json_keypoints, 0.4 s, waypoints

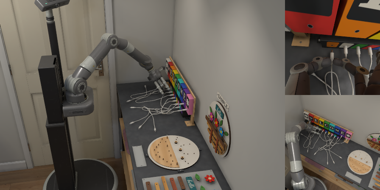R 739 328 893, 55 -10 -83, -1 -99 11, 3, tips 0 -16 159, 30 126 155, 0 11 161, -30 126 156. Base. Camera 215 -1890 2144, 13 85 -50, 99 -16 -1
{"arm": {"points": [673.3, 339.7, 992.8, 739.3, 339.8, 891.9, 739.0, 316.4, 894.4], "thumb": [0.0, -15.9, 159.0], "index": [30.3, 125.6, 155.3], "middle": [0.0, 10.9, 161.2], "ring": [-30.3, 125.9, 155.5]}, "base": [0.0, 0.0, 0.000]}

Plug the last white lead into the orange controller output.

{"arm": {"points": [689.1, 340.5, 995.3, 755.1, 338.9, 894.5, 754.8, 319.0, 896.7], "thumb": [0.0, 0.0, 148.7], "index": [30.3, 125.4, 155.7], "middle": [0.0, -13.6, 144.5], "ring": [-30.3, 125.7, 155.3]}}
